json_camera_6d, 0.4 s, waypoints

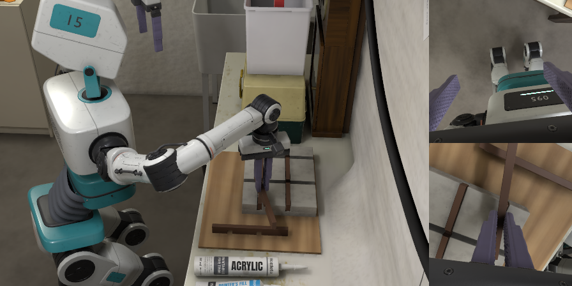R 132 118 1597, 2 79 62, -98 12 -13, 11. L -201 -331 1810, 2 78 62, 43 55 -71, 128. Base. Camera 2055, -2 -78 -62
{"right": {"position": [0.132, 0.118, 1.597], "rotation": [0.176, 0.604, -0.777, -0.984, 0.120, -0.129], "gripper": 0.011}, "left": {"position": [-0.201, -0.331, 1.810], "rotation": [0.903, -0.284, 0.322, 0.428, 0.553, -0.715], "gripper": 0.128}, "base": [0.000, 0.000, 0.000]}

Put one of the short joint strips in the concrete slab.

{"right": {"position": [0.145, 0.090, 1.633], "rotation": [0.778, 0.375, -0.505, -0.628, 0.493, -0.602], "gripper": 0.000}, "left": {"position": [-0.201, -0.330, 1.810], "rotation": [0.903, -0.283, 0.323, 0.428, 0.552, -0.715], "gripper": 0.128}, "base": [0.000, 0.000, 0.000]}
